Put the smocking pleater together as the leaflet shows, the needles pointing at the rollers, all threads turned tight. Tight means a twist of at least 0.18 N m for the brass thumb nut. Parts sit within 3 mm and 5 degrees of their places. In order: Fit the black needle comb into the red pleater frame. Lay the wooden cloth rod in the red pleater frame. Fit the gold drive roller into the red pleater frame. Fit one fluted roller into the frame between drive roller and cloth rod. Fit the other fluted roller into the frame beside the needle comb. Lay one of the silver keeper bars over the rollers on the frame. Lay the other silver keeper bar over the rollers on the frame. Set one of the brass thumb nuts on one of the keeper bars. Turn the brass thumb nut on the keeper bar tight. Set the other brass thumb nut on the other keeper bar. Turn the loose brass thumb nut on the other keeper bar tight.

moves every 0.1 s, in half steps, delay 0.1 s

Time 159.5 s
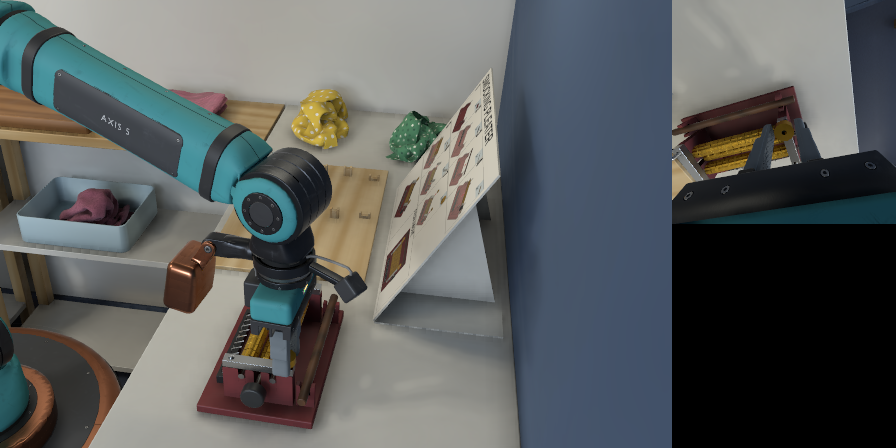C531 R487654420500600500477500403033

hold
R499496501500474500500
R499496501500430500500
R499496501500392500500
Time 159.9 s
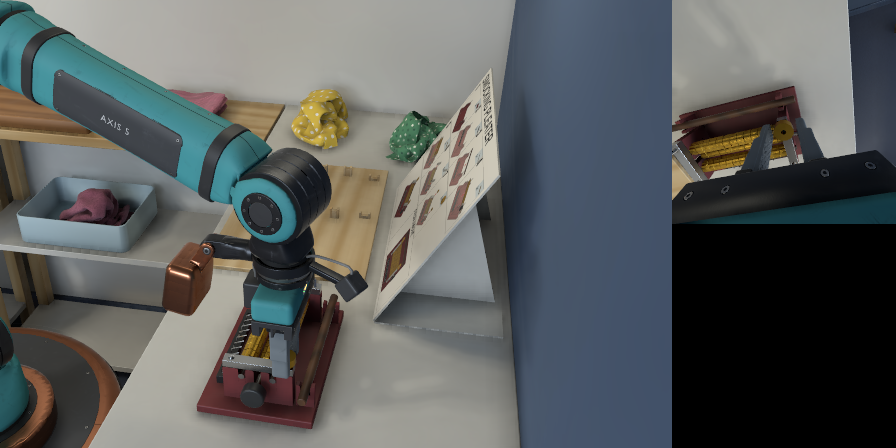C531 R486654420500600500486500401033

R499498501500374500500
R499498501500370500500
R499498501500368500500
R497498500499368499500
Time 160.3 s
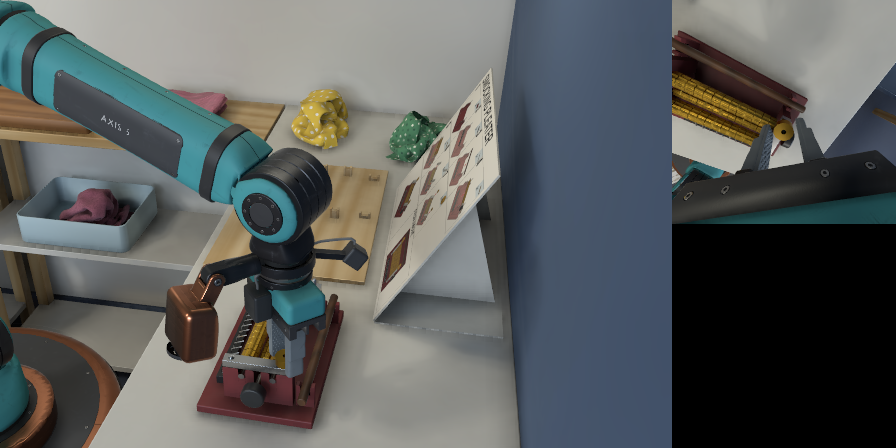C531 R487654420500600500560500420033

R497498500499368499500
R497498500499370499500
R499498501500370500500
R499498501500370500500
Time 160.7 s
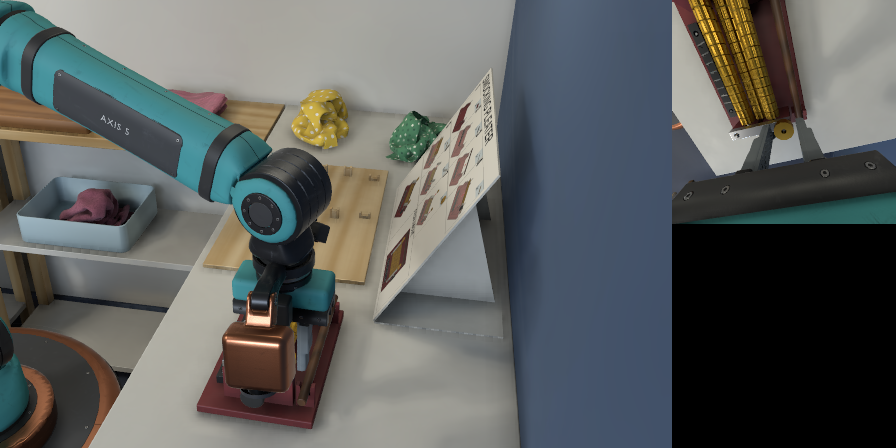C531 R486654420500600500600500491033

R499496501500368500500
R499496501499368499500
R499496501501368499500
R499498501501370499500
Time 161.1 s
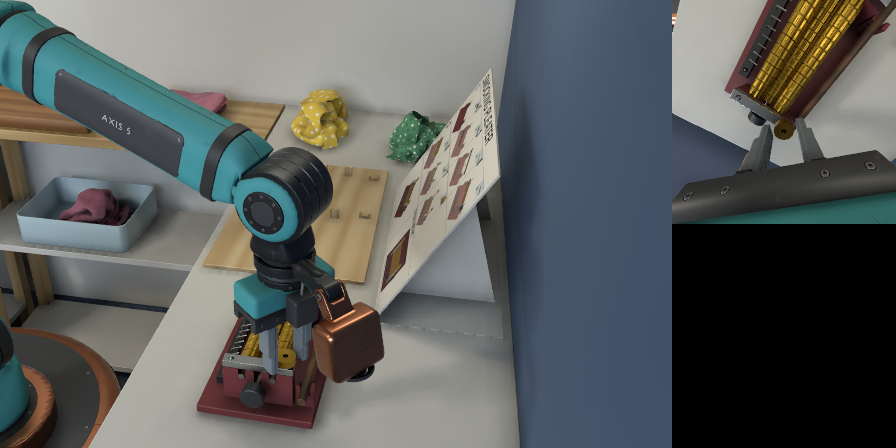C531 R487654420500600500573501568033

R499498499500370500500
R499498499500370500500
R499498501500368500500
R499498501501368499500
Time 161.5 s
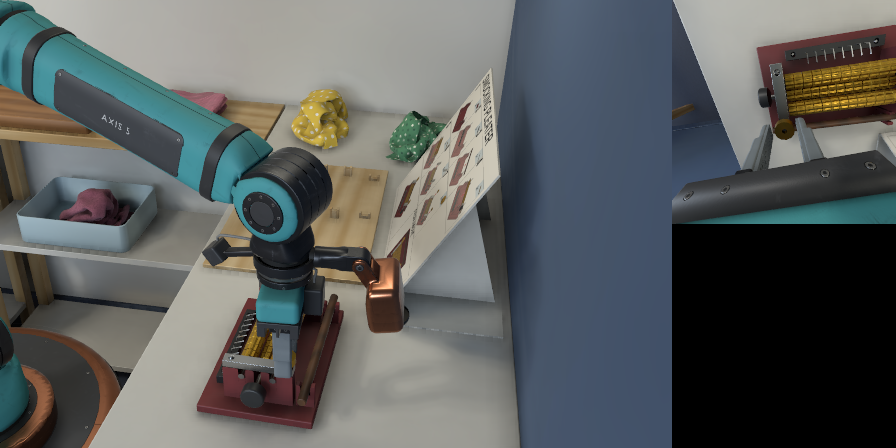C531 R486654420500600500498500600033

R499498501501370499500
R497496500500370500500
R499498501500370500500
R499498501500368500500
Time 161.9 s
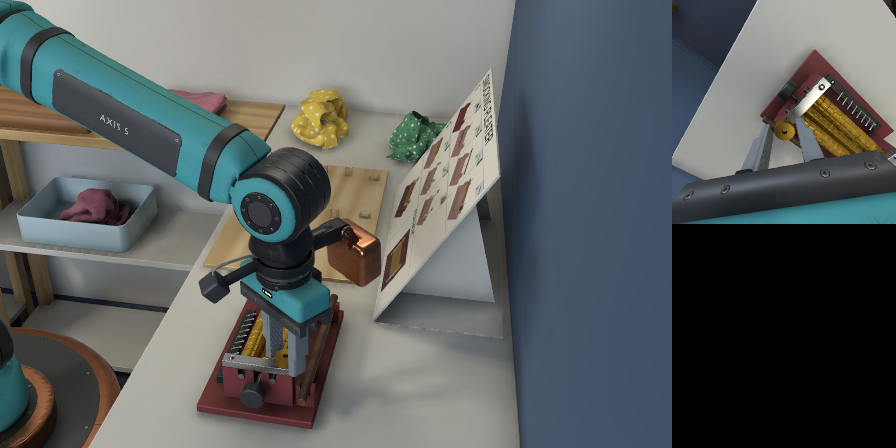C531 R486654420500600500425501566033

R499498501501370501500
R499498501499370501500
R500498500499370501500
R499498501500368500500
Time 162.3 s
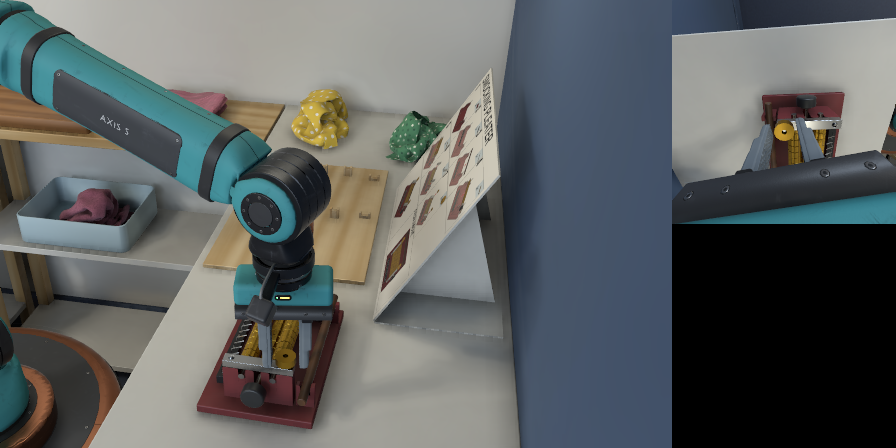C531 R487654420500600500401500488033

R497496500500368500500
R497498500500394500500
R499498501499438501500
hold
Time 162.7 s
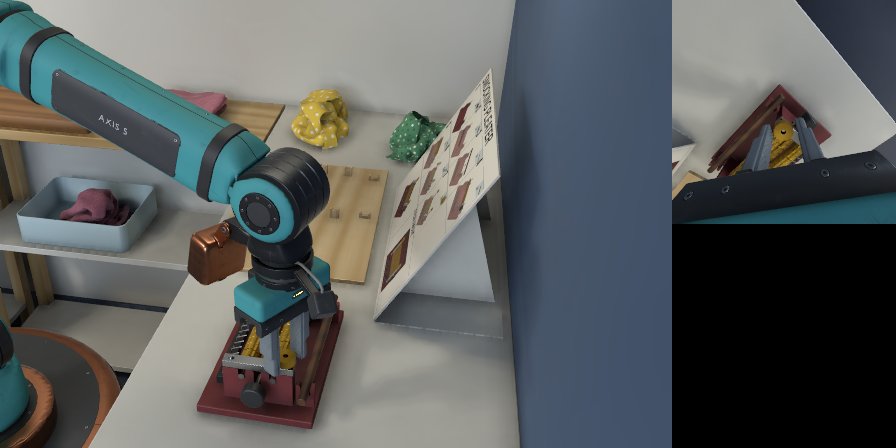C531 R486654420501600500436501424033

hold
hold
R497496500500502500467
hold
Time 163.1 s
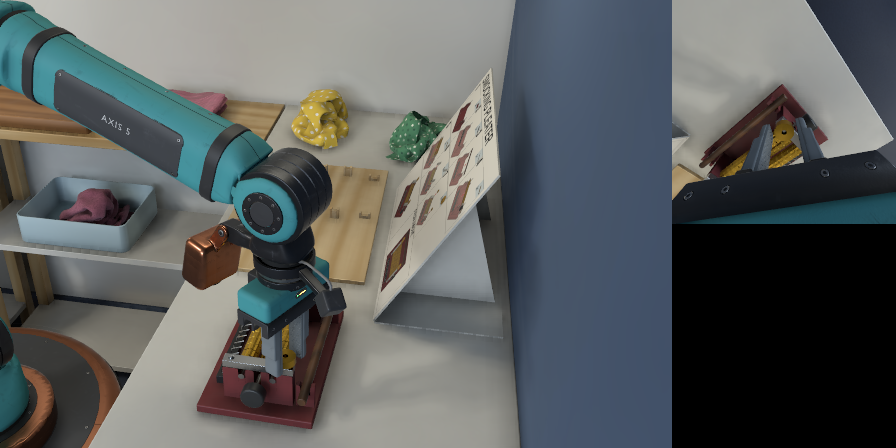C531 R487654420500600500439500421033

hold
hold
R499496501500508500500
R499496501500546500500
R499496501500590500500
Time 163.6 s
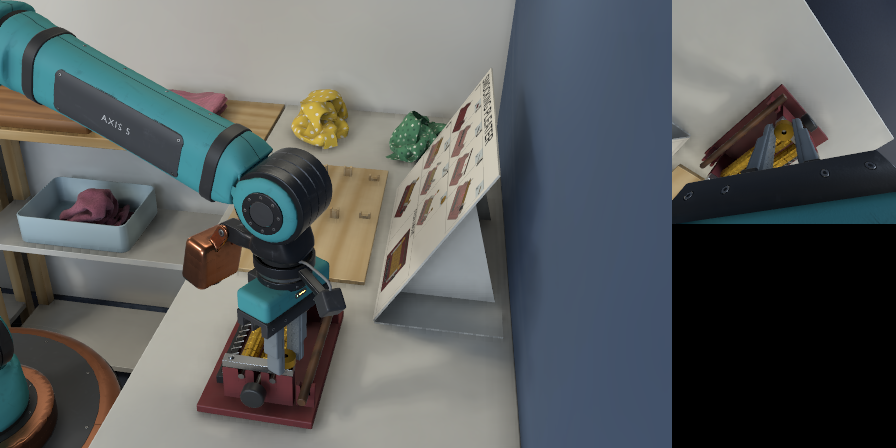C531 R487654420500600500438500422025

R499496501500620500500
R499496501500630500500
R499496501500630500500
R499496501500630500500
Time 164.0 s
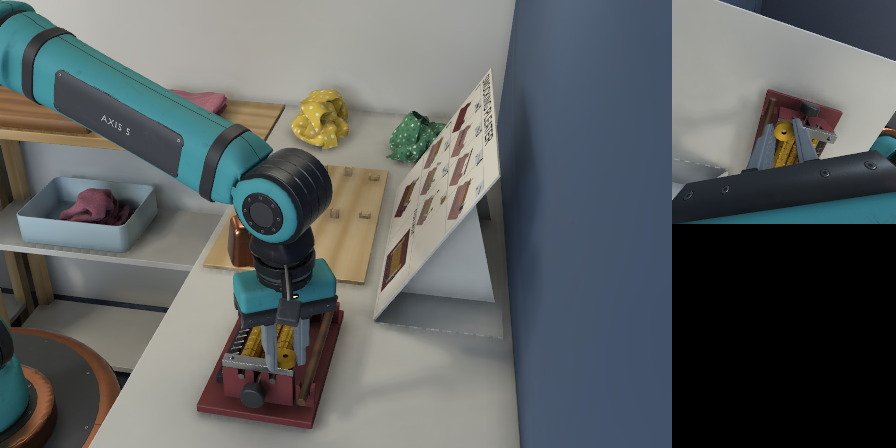C531 R486654420500600500403500476025

R500498500500630500500
R500498500499632499500
R500496500499632499500
R500496500499632499500
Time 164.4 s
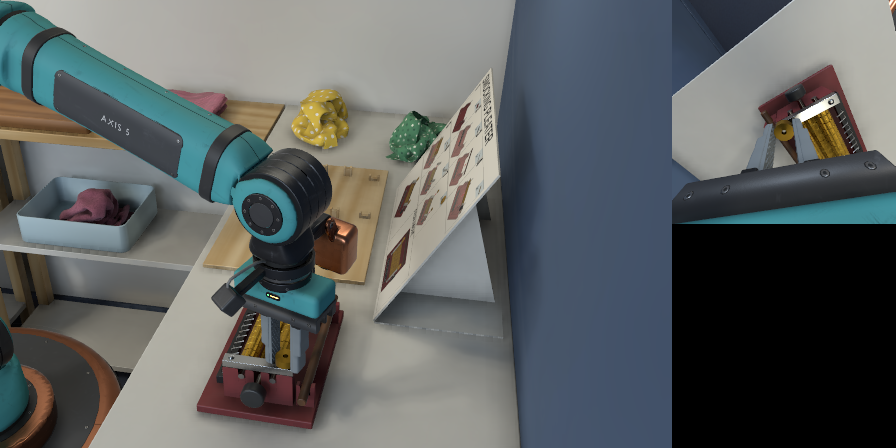C531 R486654420500600500417500556025

R500496500499630499500
R500496500499630499500
R500498500499632499500
R500498500499632499500
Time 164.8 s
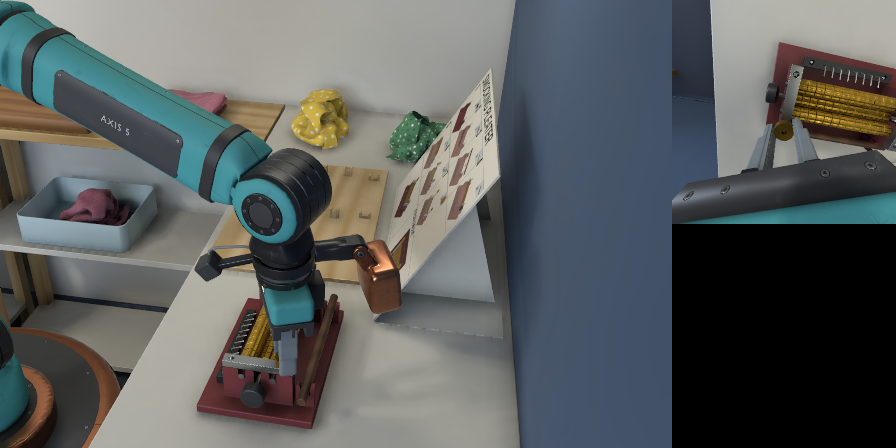C531 R486654420500600500486500599025

R500496500499632499500
R500496500499630499500
R500496500499630499500
R500496500500630500500
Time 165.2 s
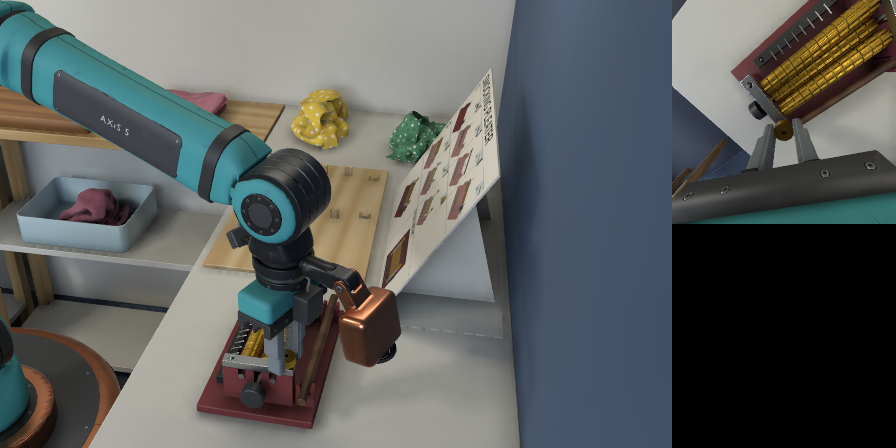C531 R486654420500600500564500577025

R500498500500632500500
R500498500499632501500
R499498499499632501500
R499496499499630501500
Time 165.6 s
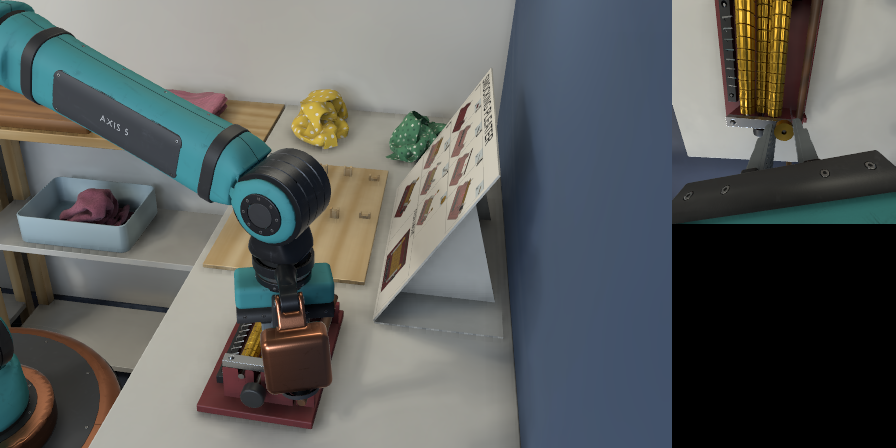C531 R486654420500600500600500504025

R499496499499630501500
R499496499499630501500
R499498499500632500500
R499498499500632500500
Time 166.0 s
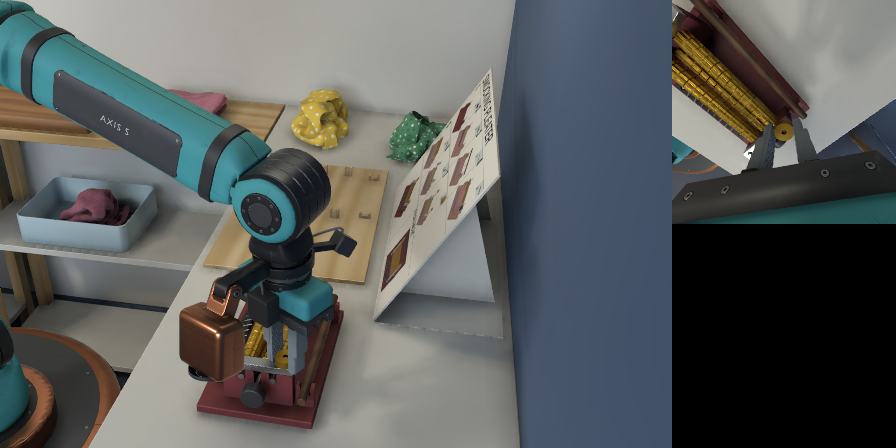C531 R487654420500600500562500422025

R499496499500632500500
R499496499500622500500
R499496499500584500500
R499496499500540500500
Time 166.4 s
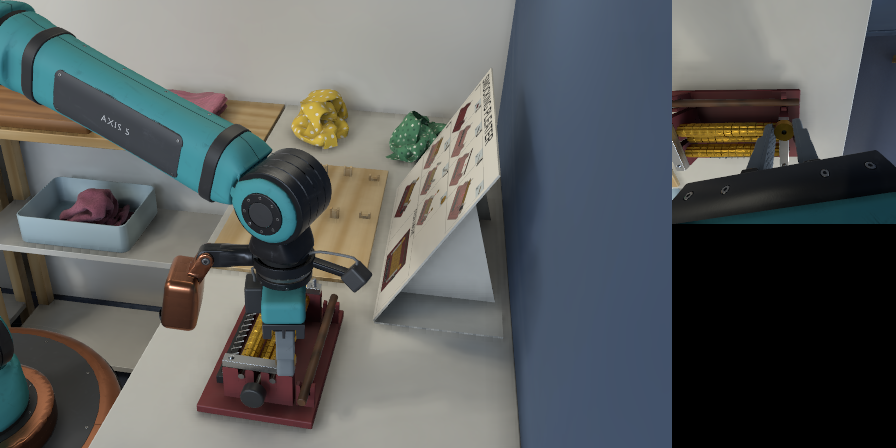C531 R487654420500600500495500400025

hold
hold
hold
R497496500500500500510
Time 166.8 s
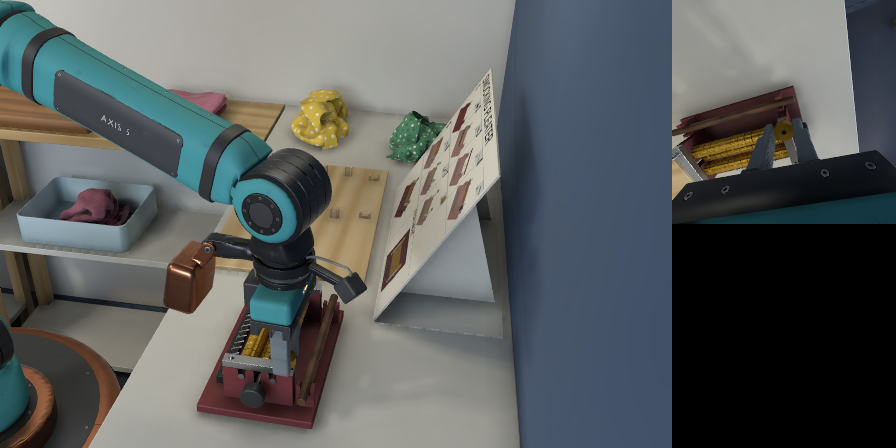C531 R487654420500600500477500403025

R497496500500500500508
hold
hold
R499498501500474500500
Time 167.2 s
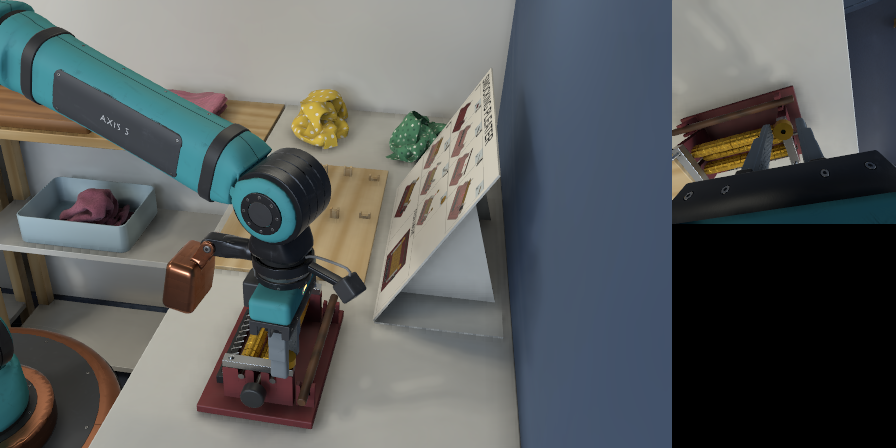C531 R486654420500600500476500403033

R499498501500430500500
R499498501500390500500
R500498500500372500500
R499498501500368500500
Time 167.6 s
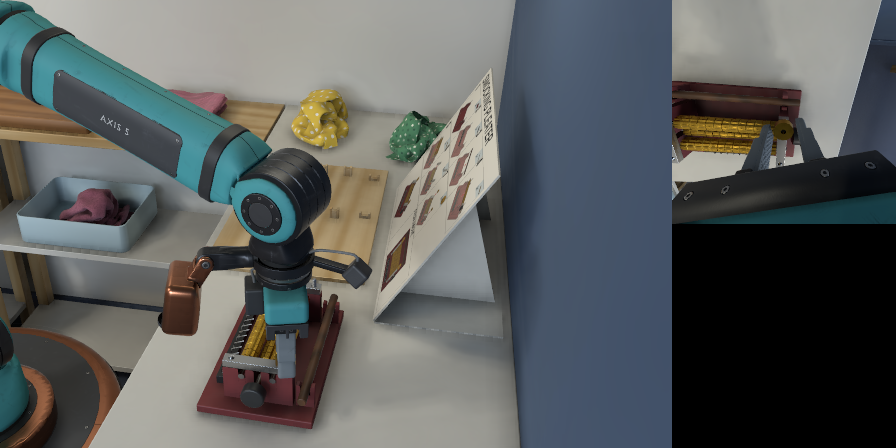C531 R486654420500600500523500403033

R499498501500370500500
R499498501499370499500
R499498501499370499500
R499498501499368499500
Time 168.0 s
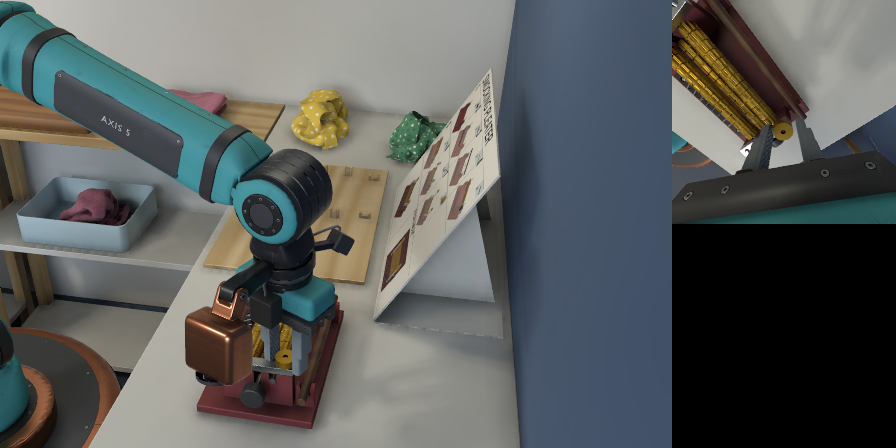C531 R487654420500600500587500451033

R497498500500368500500
R497498500500368500500
R499496501500370500500
R499496501499370499500
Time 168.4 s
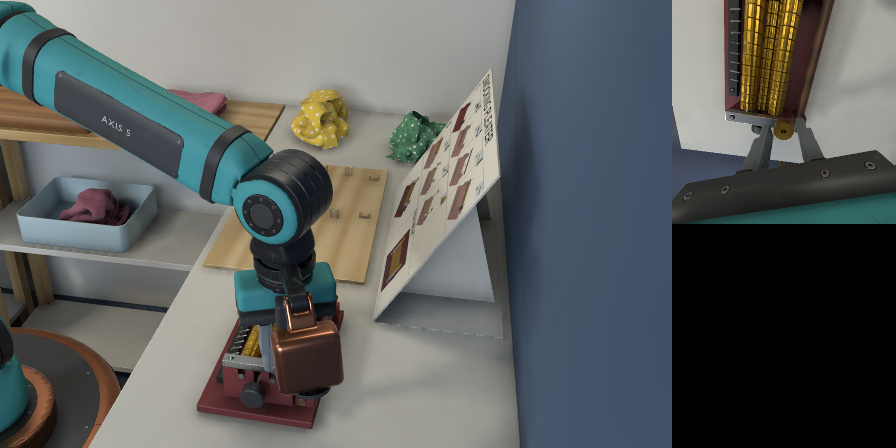C531 R487654420500600500591500542033

R499496501499370499500
R497498500501368499500
R499498501500368500500
R499498501500370500500
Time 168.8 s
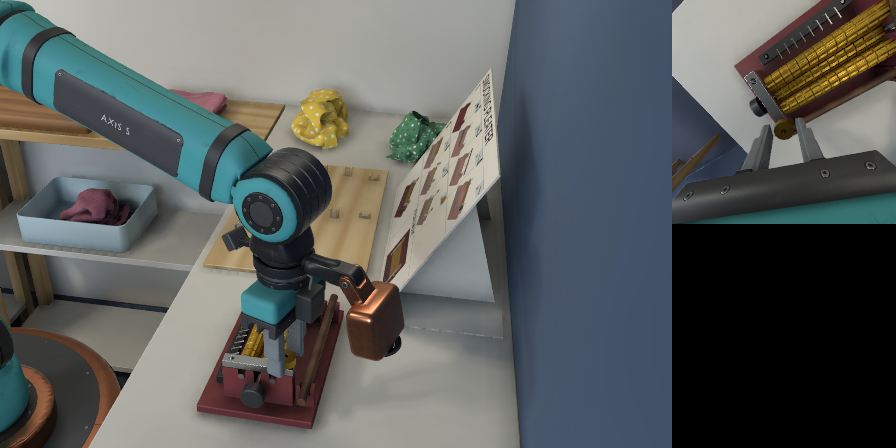C531 R486654420500600500539500592033

R499498501500370500500
R497498500501370501500
R499498499501368501500
R500498500500368500500
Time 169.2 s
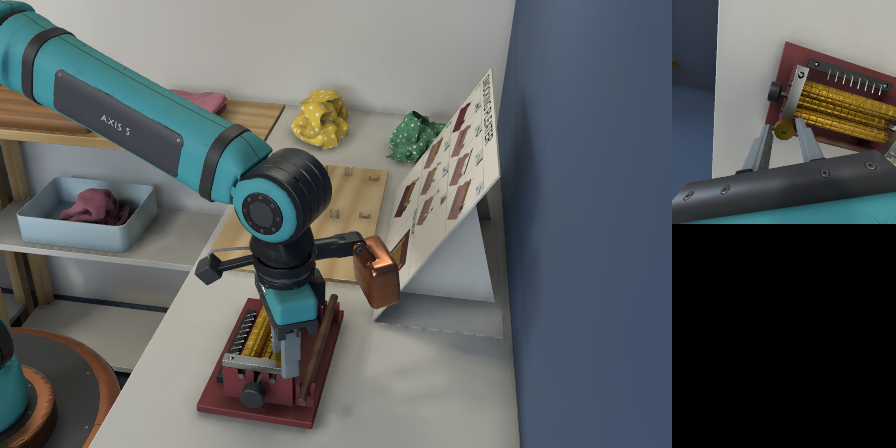C531 R486654420500600500458500591033

R499498501501370499500
R499496501500370500500
R499496501500370500500
R499498501500368500500
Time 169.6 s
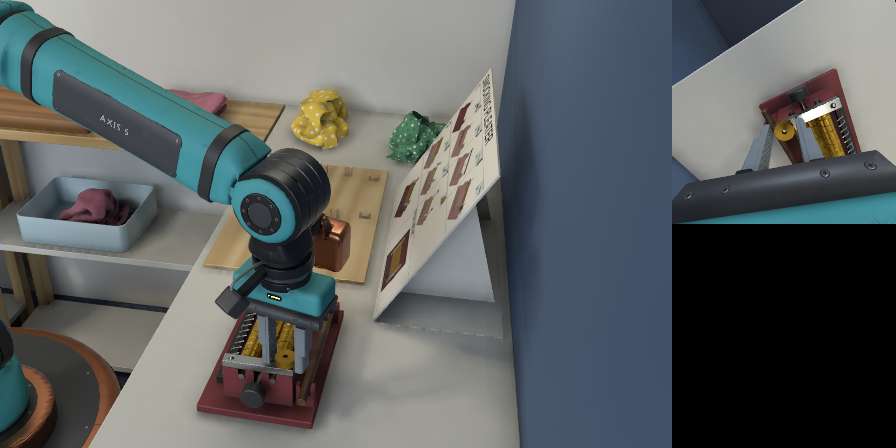C531 R487654420501600500404501530033

R499498501501368501500
R497498500499370501500
R500498500499370501500
R499498501499394501500
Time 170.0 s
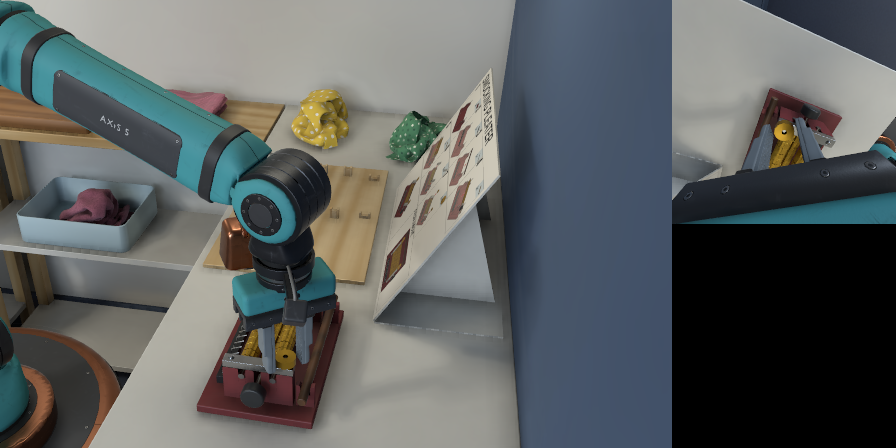C531 R486654420500600500414500449033

R499498501500438500500
R499498501500478500500
hold
hold
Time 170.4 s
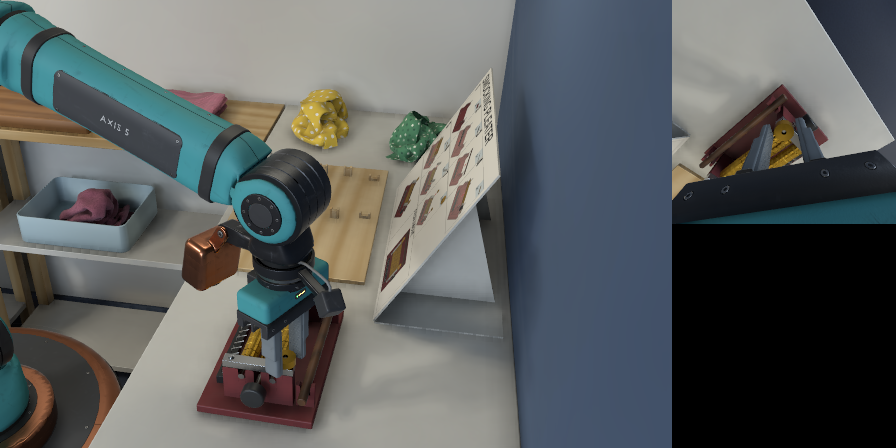C531 R487654420500600500439500421033

R497498500500500500467
hold
hold
hold
R499496501500508500500
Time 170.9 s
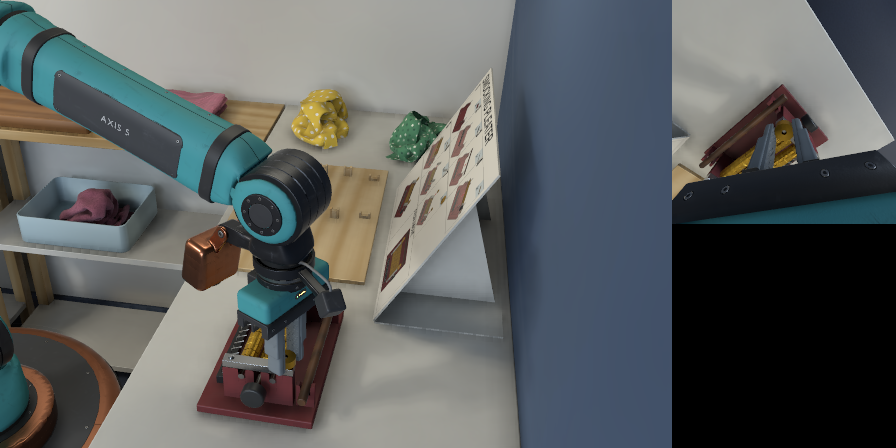C531 R487654420500600500439500421023

R499496501500548500500
R499496501500592500500
R499496501500622500500
R499496501500628500500
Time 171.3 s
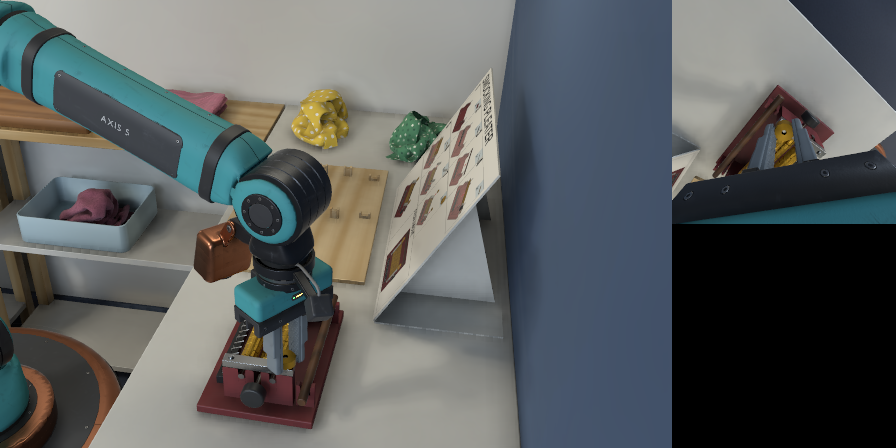C531 R487654420500600500415500448023

R499496501500630500500
R499496501500630500500
R499496501500632500500
R499496501500632500500
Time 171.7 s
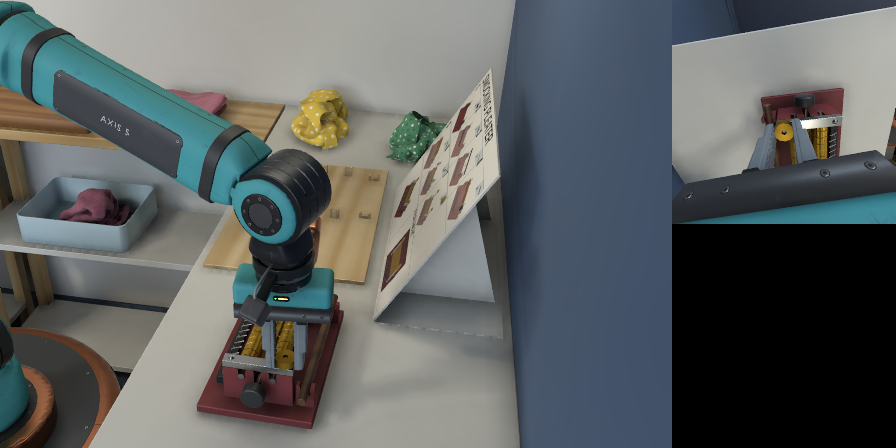C531 R486654420500600500401500517023

R500496500500632500500
R500496500500630500500
R500496500500630500500
R500496500499630499500
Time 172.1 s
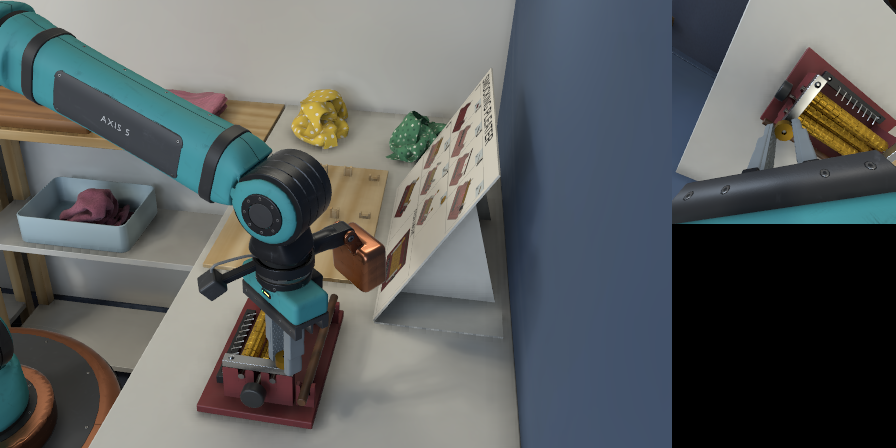C531 R486654420500600500447500585023

R500496500499632499500
R500496500499632499500
R500496500499632499500
R500496500499630499500
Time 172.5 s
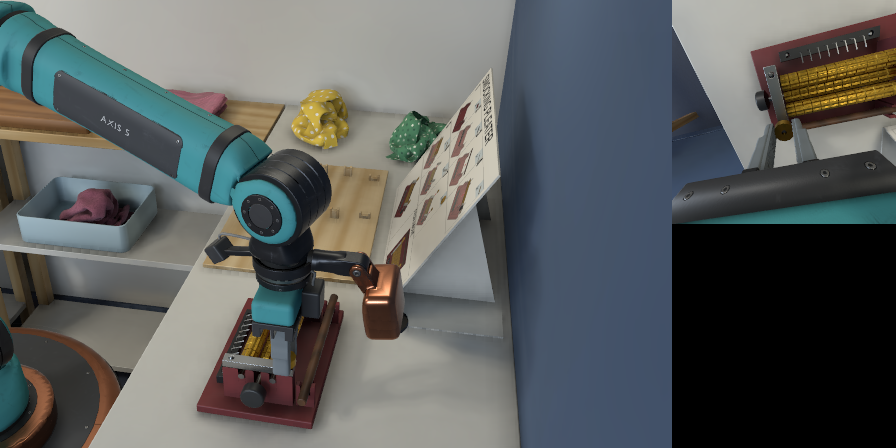C531 R486654420500600500528500596023

R501496499499630499500
R501496499499630499500
R501496499499632499500
R501496499500632500500
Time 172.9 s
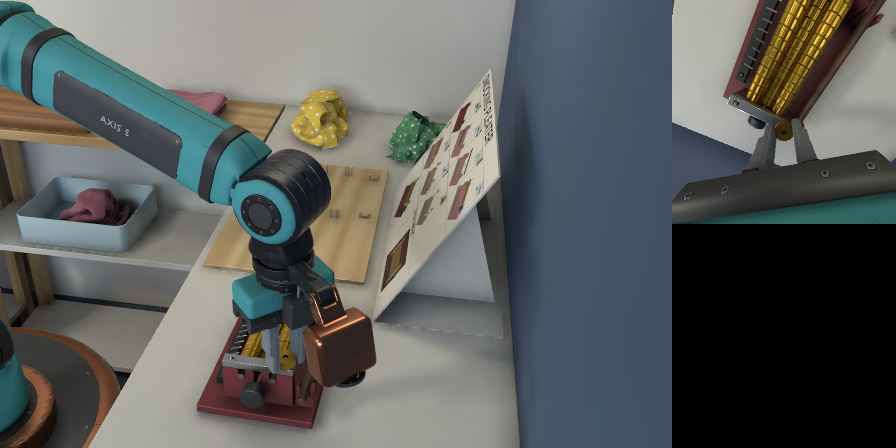C531 R486654420500600500590500544023

R500496497499632501500
R499496499499630501500
R499496499499630501500
R499496499499630501500
